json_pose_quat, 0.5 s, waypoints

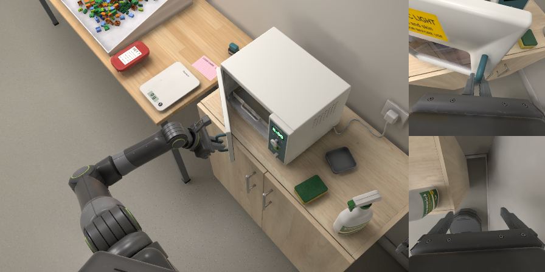R 642 -233 172, 0 0 -100, 0 -100 0, 110. L 493 422 116, 61 -21 -76, -32 -95 0, 10. Camera 179 -119 1297, 22 44 -87, 78 -61 -12
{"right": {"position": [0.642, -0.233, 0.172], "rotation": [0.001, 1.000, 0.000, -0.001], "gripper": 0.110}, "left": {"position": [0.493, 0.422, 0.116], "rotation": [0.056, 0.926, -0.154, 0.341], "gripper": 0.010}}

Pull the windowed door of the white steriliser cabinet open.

{"right": {"rotation": [0.000, 1.000, 0.000, 0.000]}, "left": {"position": [0.421, 0.517, 0.116], "rotation": [0.067, 0.923, -0.178, 0.335], "gripper": 0.000}}
